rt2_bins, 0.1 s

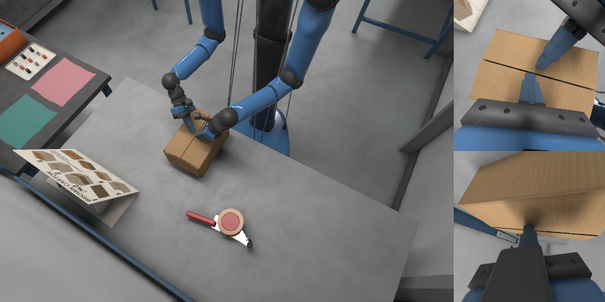R 449 -114 141, 37 56 -74, -93 21 -31, 0. L 464 -65 142, 21 -58 -79, -98 -14 -16, 0. Base. Camera 899 380 1239, -35 -25 -90, -49 87 -5

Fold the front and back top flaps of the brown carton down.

0 128 128 128 128 128 128 255 128 128 128 128 128 128 254 128 128 128
